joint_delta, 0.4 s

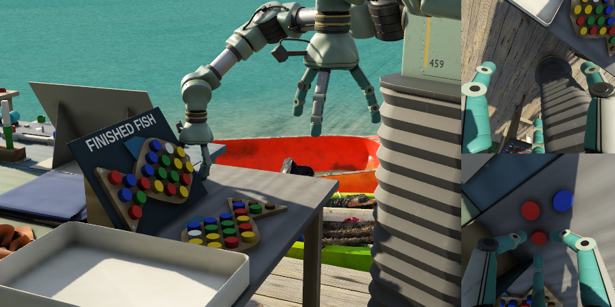R joints 69 83 -109 75 -94 57 4, 332 -640 38, 5 3 -100, -86 51 -3, 45, tips 0 -30 146, 26 15 147, -26 16 146. L joints 100 13 -86 98 -119 117 -44, 452 -7 341, 0 0 -100, 0 -100 0, 142, tips 0 82 147, 71 -41 147, -71 -41 147. Torso joints 477. Base. Camera 1198 739 601, -56 -78 -30, -81 58 -1

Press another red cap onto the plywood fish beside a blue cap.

R473482497478527469497490t500504500i495497500m504497500 L500500500499500500499500 B500500500
